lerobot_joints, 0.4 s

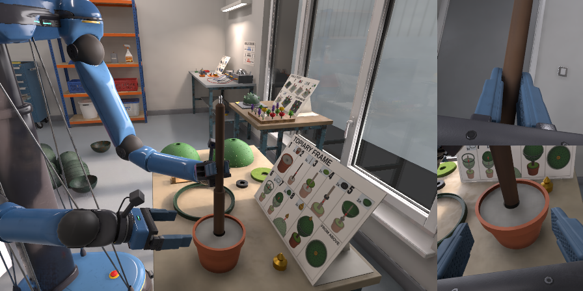R joints -7 5 99 54 -59 123, 584 -1 158, 54 76 -37, 82 -58 0, 94. L joints 3 16 74 128 -59 68, 652 94 298, 55 -65 53, -77 -64 0, 21. Torso joints 593. Base. Camera 896 -411 595, -40 83 -39, 90 44 1
{"right_j1.pos": -6.7, "right_j2.pos": 5.2, "right_j3.pos": 98.9, "right_j4.pos": 53.5, "right_j5.pos": -59.1, "right_j6.pos": 122.6, "right_grip.pos": 100, "left_j1.pos": 3.0, "left_j2.pos": 15.7, "left_j3.pos": 74.4, "left_j4.pos": 127.9, "left_j5.pos": -59.3, "left_j6.pos": 68.4, "left_grip.pos": 22, "t1.pos": 593.4, "forward.pos": 0.0, "left.pos": 0.0, "turn_left.pos": 0.0}

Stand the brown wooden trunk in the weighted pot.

{"right_j1.pos": -6.7, "right_j2.pos": 5.2, "right_j3.pos": 98.9, "right_j4.pos": 53.5, "right_j5.pos": -59.2, "right_j6.pos": 122.6, "right_grip.pos": 100, "left_j1.pos": 3.2, "left_j2.pos": 15.8, "left_j3.pos": 71.5, "left_j4.pos": 128.7, "left_j5.pos": -61.1, "left_j6.pos": 66.1, "left_grip.pos": 0, "t1.pos": 593.4, "forward.pos": -0.1, "left.pos": 0.1, "turn_left.pos": 0.0}
